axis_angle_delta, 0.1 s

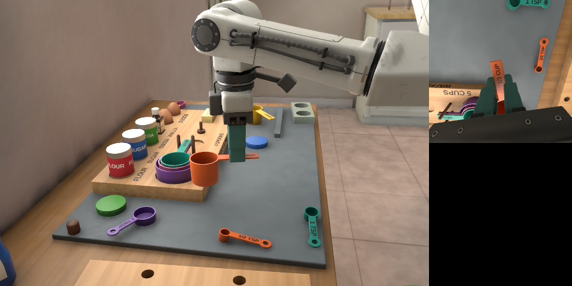R 603 189 131, 0 0 -100, -24 97 0, 17. Base. Camera 502 810 436, 20 -89 -41, -98 -20 -4

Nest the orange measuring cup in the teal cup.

position: 1.8 -1.4 1.0; rotation: 0.00 0.00 1.00 9.5; gripper: 1.4
base: 0.0 0.0 0.0
